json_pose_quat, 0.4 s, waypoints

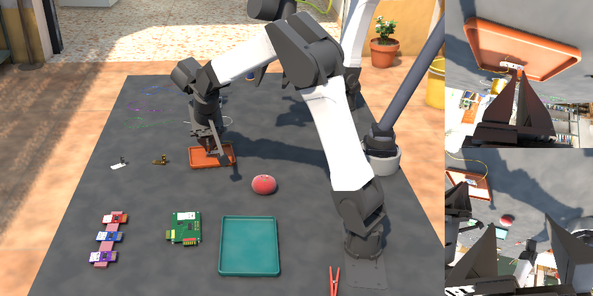R 266 -113 951, 1 45 -89, -83 -50 -26, 75. L 409 5 824, 15 -55 -82, 95 32 -4, 7. Camera 203 1025 1455, 14 -84 -52, -99 -15 -3
{"right": {"position": [0.266, -0.113, 0.951], "rotation": [0.205, -0.859, 0.457, 0.103], "gripper": 0.075}, "left": {"position": [0.409, 0.005, 0.824], "rotation": [0.230, 0.551, 0.780, -0.189], "gripper": 0.007}}

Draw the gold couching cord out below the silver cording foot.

{"right": {"position": [0.266, -0.112, 0.951], "rotation": [0.205, -0.860, 0.457, 0.103]}, "left": {"position": [0.409, 0.005, 0.820], "rotation": [0.227, 0.551, 0.781, -0.189], "gripper": 0.022}}
